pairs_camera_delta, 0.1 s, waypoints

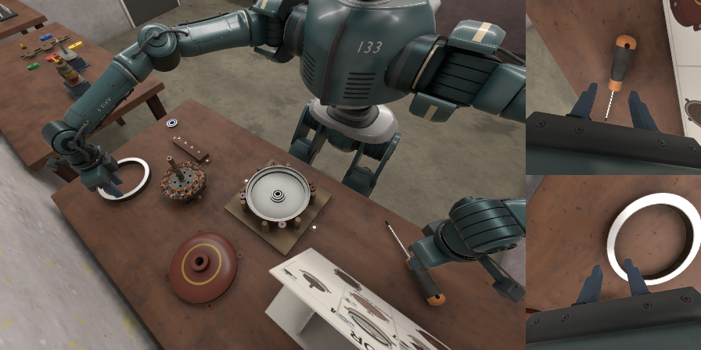R -421 36 699, 7 57 82, -36 -76 55, 36. L 348 178 509, 19 52 83, -95 32 2, 50. Base. Camera 623, -8 -57 -82

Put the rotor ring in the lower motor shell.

R: position x=-1 y=+1 z=+1 rotation rx=-0.1 ry=-0.3 rz=+0.0 | L: position x=-1 y=-1 z=+0 rotation rx=+0.0 ry=+0.0 rz=+0.6 grip=+1 | base forward=+0 left=+0 turn_left=+0.0
